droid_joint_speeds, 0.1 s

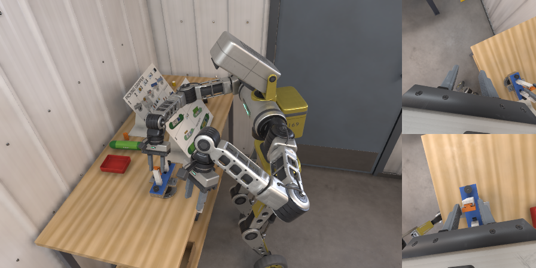R joints 86 1 -77 65 -98 80 -5, 521 104 1020, 13 31 -94, 92 -38 0, 40. L joints 104 78 -66 108 -93 115 -124, 385 424 1186, 28 17 -95, 50 -87 -1, 47. Torso joints 436. Base. Camera 388 966 1883, -6 -77 -63, -99 14 -7

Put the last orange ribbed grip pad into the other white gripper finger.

[0.23, 0.09, 0.14, 0.09, 0.16, 0.23, 0.03, 0.63, 0.00, -0.01, 0.01, 0.00, 0.00, 0.01, 0.01, 0.57, -0.001, 0.000, 0.000, 0.00]
